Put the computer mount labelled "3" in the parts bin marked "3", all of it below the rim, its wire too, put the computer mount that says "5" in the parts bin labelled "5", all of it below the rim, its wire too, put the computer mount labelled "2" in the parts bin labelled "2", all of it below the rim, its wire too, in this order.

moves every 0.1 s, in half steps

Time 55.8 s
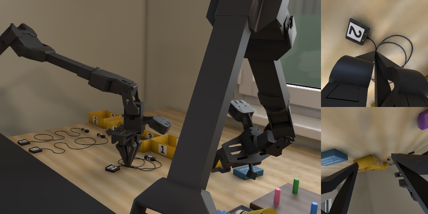C514 R536587456453566558421498439066 L481598479504600498531501595001

hold
L500484479
L503468485
L503444485
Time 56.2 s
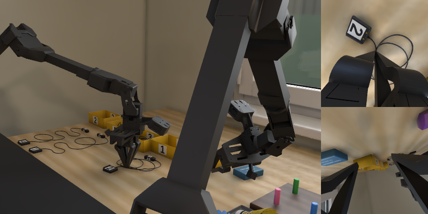C514 R536587456453566558421498439066 L480598478503600498532501595001

L507412484
L518380487496502493500
L526350492496506489500
L528328500495510484500
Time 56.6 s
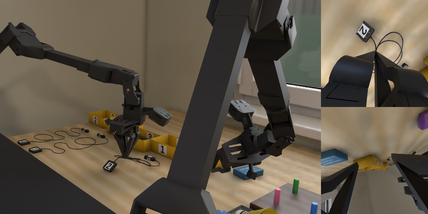C514 R536587456453566558421498439066 L480589477500600498534502594001

L524318509495516480500
L518312515495520475500
L515306519494522473500
L511302519496524472500
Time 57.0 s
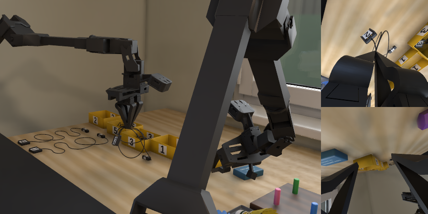C514 R536587456453566558421498439066 L481568478506600496545501589001

L504304528497528474500
L497314543496530477500
L485342574498532485500
L475376605500534496500
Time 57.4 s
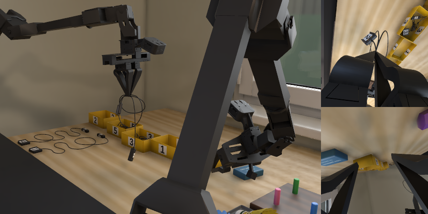C514 R536587456453566558421498439066 L480548484510599494560499580001

L466408626504534502500
L463430632505532504500
L466442612504526502500
L470450584503518501500
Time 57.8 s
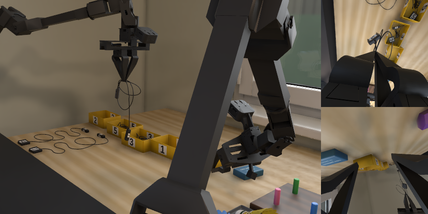C514 R536587456453566558421498439066 L476542504502600495573502568001

L478458550502512499500
L486462524
hold
hold
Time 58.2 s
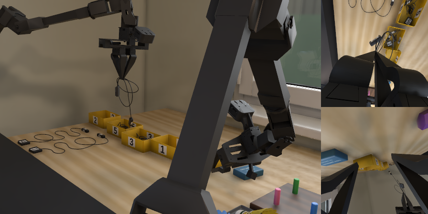C514 R536587456453566558421498439066 L474542508499600496576503565001

hold
hold
hold
hold
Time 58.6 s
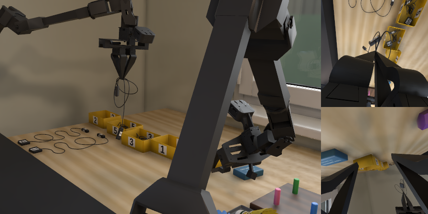C514 R536587456453566558421498439066 L474542508499600496576503565001

hold
hold
hold
hold
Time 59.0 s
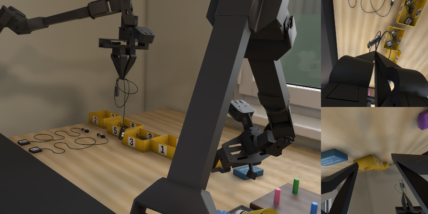C514 R536587456453566558421498439066 L474542508499600496576503565001

hold
hold
hold
hold
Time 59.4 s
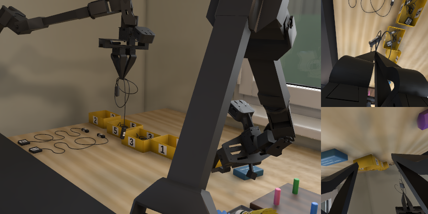C514 R536587456453566558421498439066 L474542508499600496576503565001

hold
hold
hold
hold
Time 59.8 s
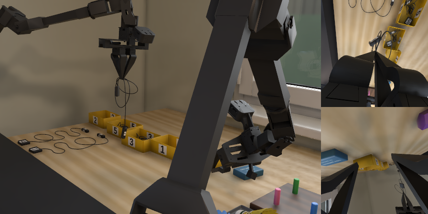C514 R536587456453566558421498439066 L474542508499600496576503565001

hold
hold
hold
hold
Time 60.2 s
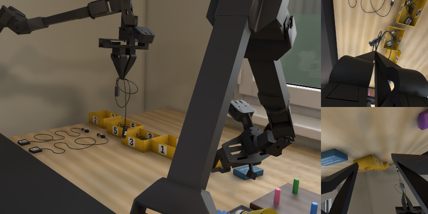C514 R536587456453566558421498439066 L474542508499600496576503565001

hold
hold
hold
hold
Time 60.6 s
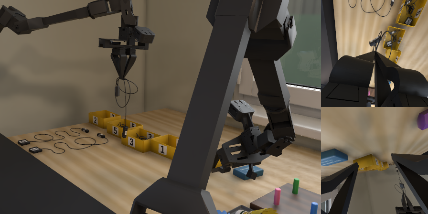C514 R536587456453566558421498439066 L474542508499600496576503565001

hold
hold
hold
hold
L490458522
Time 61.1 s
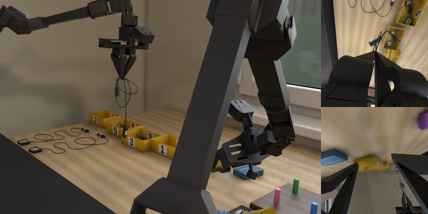C514 R536587456453566558421498439066 L474542508499600496576503565001

L482452545
L472444583
L463440616
L457446641500496488500
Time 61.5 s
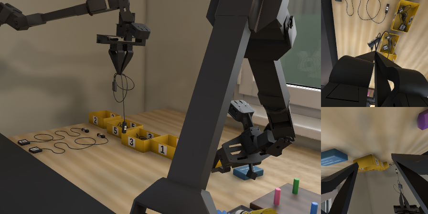C514 R536587456453566558421498439066 L470540519499600496577503564001

L453456650
L450464649503498489500
L448468646
L448468641503500489500
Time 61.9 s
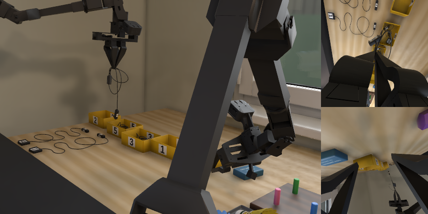C514 R536587456453566558421498439066 L464539540501600496576502565001

L449468640
L452468641505498488500
L456468643
L456468643
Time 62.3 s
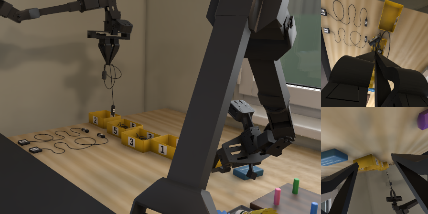C514 R536587456453566558421498439066 L456538564503600496576500565001

L457472645504500491500
L457478645505500493500
L460480643
L464490622502498496500
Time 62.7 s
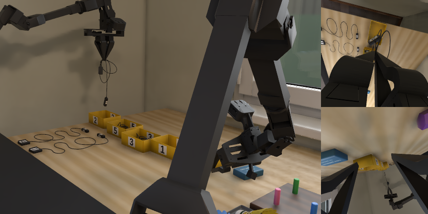C514 R536587456453566558421498439066 L449537587505600498576498564001

L469506594498500501500
L476522558494500506500
L485534530491502508500
L492538509490500510500
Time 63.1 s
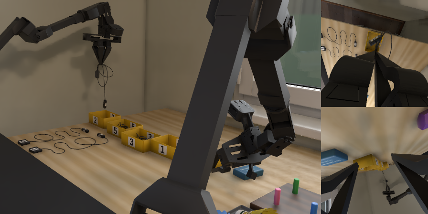C514 R536587456453566558421498439066 L445544596500600493576505565001

L497538499490502510500
L503540489490500510500
L510542481490500510500
L517542469492500509500
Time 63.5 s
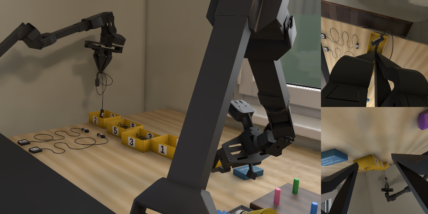C514 R536587456453566558421498439066 L445552595493599486575514565001

L522544457490502510500
L527542447490502510500
L529538442490502510500
L529534442492500509500
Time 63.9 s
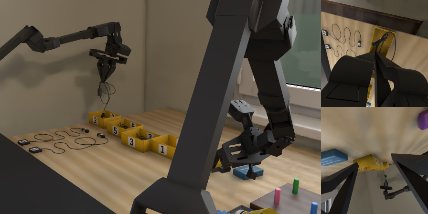C514 R536587456453566558421498439066 L449560588486597480574523563001

L525526447492500509500
L519516461
hold
hold
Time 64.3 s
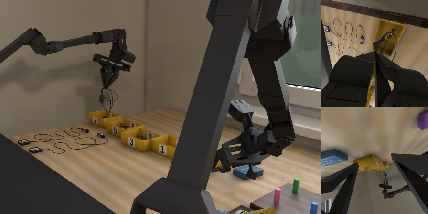C514 R536587456453566558421498439066 L451564582482596477573529562001

L501488497501500497500
hold
L502488499
hold
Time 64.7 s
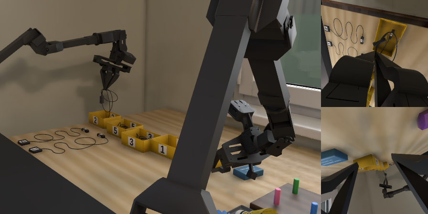C514 R536587456453566558421498439066 L451565582481595477573529562001

hold
hold
L503484501
L497496502505500497500
L490510503510500497500
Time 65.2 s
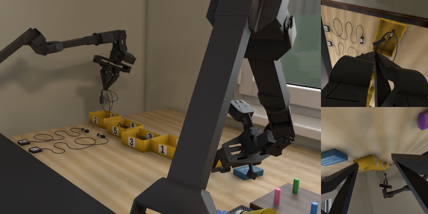C514 R536587456453566558421498439066 L451565582481595477573529562001

L485522506514500496500
L482514508517502493500
L478518510
L475522510510502494500
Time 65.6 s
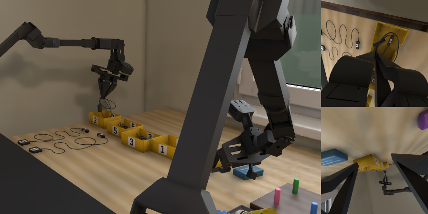C514 R536587456453566558421498439066 L448575583480596481572528563001

L481524504
L489520497
L500518488
L508516482
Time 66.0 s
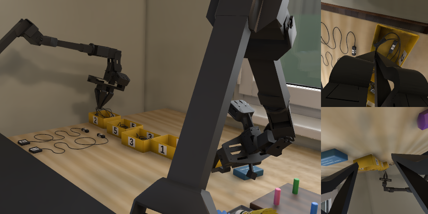C514 R536587456453566558421498439066 L445583582479596482572528563001

L517516477
L523516475
L524516482
L523518491
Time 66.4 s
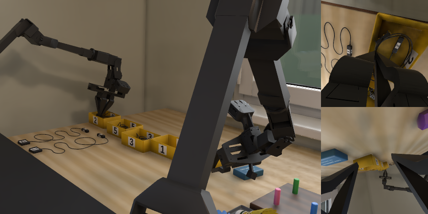C514 R536587456453566558421498439066 L446590579480596483573526563001

L517524502
L514528508
L512516509
hold
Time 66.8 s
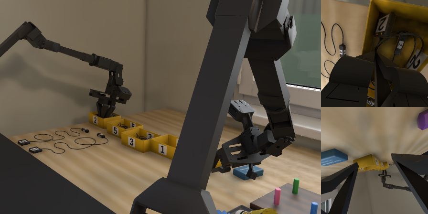C514 R536587456453566558421498439066 L447596578480596483573527563001

hold
hold
L509484508503498494513
hold
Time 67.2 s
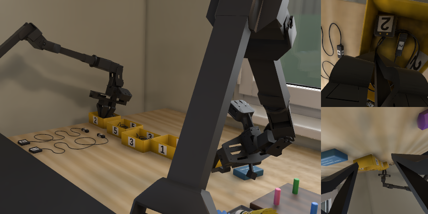C514 R536587456453566558421498439066 L448597579480596483573526563004

hold
L507480508
L504464507
L502446508
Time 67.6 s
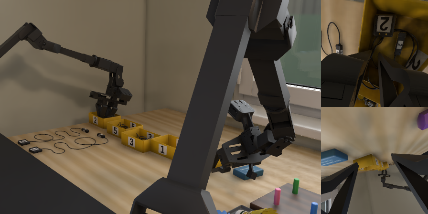C514 R536587456453566558421498439066 L448597579481597483573526563014

L502418511
L504392514505500493505
L511370515509500488500
L518366515512500484517
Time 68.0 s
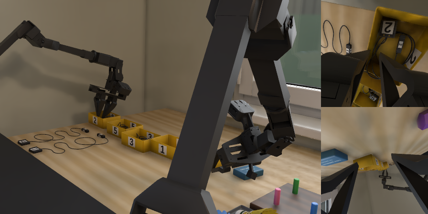C514 R536587456453566558421498439066 L447590578479596482572528563019

L528368516518500476500
L538372517528500468515
L542376520531500461500
L539384519533500460506
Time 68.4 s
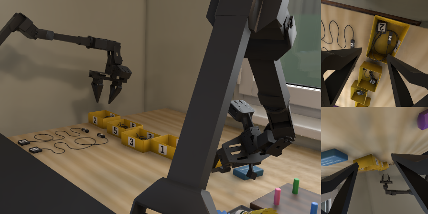C514 R536587456453566558421498439066 L450575581489599491575514565050

L530400515528502468500
L521416513522500474500
L514434508515500482500
hold
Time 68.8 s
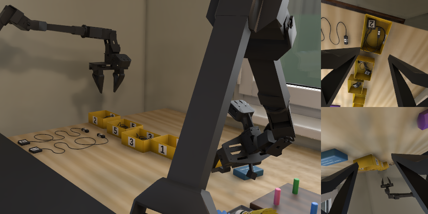C514 R536587456453566558421498439066 L454567583502600501576498565056

hold
hold
L504462500504494491500
L504464500502486492497
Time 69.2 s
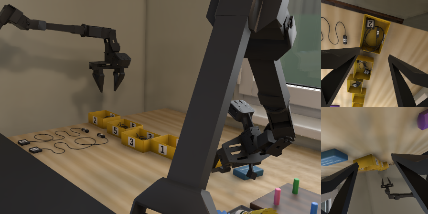C514 R536587456453566558421498439066 L454566583502600502575497566056

L502468499499472491500
L500470500498462492500
L500474500496456493500
L498478501495452491497
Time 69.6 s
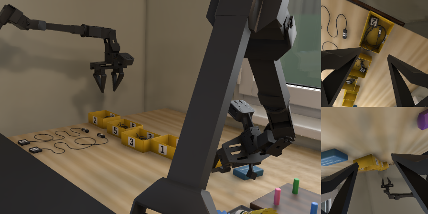C514 R536587456453566558421498439066 L454566583503600500563498578053

L499482498493450492500
L500486496493448492500
L500486496493450492500
L501488495493450492496
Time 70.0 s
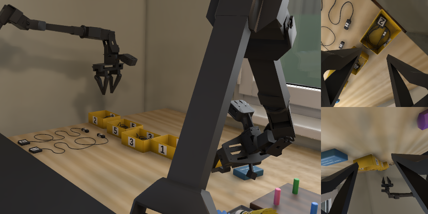C514 R536587456453566558421498439066 L454568581504600496539502592050

L501486495493450492500
L501484495493448492500
L504482495493448492500
L504480495493450492497
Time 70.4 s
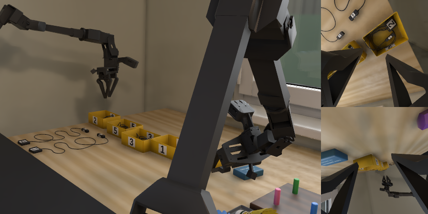C514 R536587456453566558421498439066 L454571580506600492515507599046

L504478495495450491500
L501480495495450491500
L502478496495448491500
L502478496495448491496
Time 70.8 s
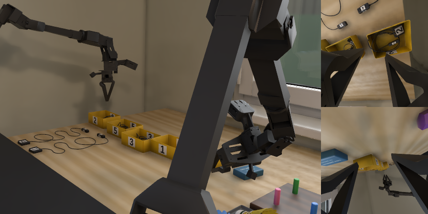C514 R536587456453566558421498439066 L454574578508599489488512599043

L503478498495448491500
L504478500495450491500
L504478500495450491500
L503478501495450491497
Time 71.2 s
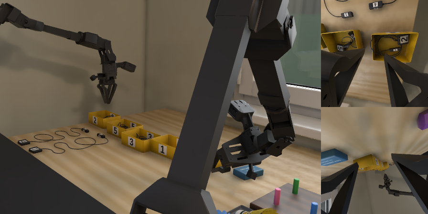C514 R536587456453566558421498439066 L454576577512598487458517589039

L504478502495452491500
L504480502497456490500
L507496496499470491500
L510514490502482492500
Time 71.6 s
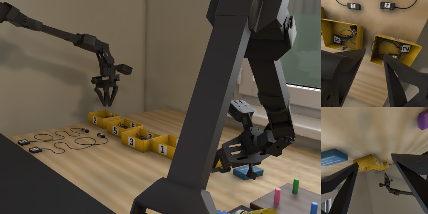C514 R536587456453566558421498439066 L454578576516598486440520577036

L510528490
L513530490
L512522493
hold
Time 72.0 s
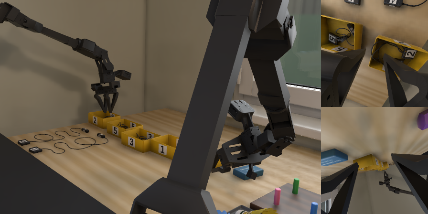C514 R536587456453566558421498439066 L455585575518598488436521574036

L506500499
hold
hold
L506500499
L506508499
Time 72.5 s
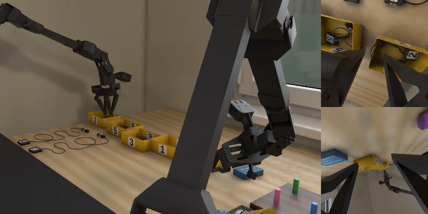C514 R536587456453566558421498439066 L455586575519598488436521574036

L504508500
hold
hold
hold
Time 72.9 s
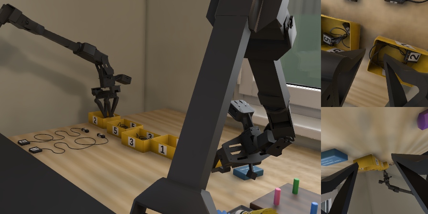C514 R536587456453566558421498439066 L455588575518598488436521574036

L504492500501502497464
hold
hold
L504490500501500497500
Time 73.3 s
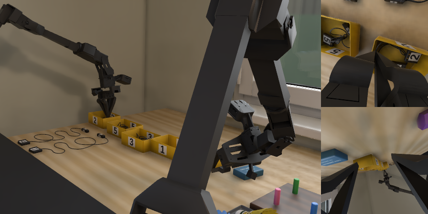C514 R536587456453566558421498439066 L455588575518598488436521574000

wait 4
L504490502
L496492514499502498500
L487494526496502500500
L484504532
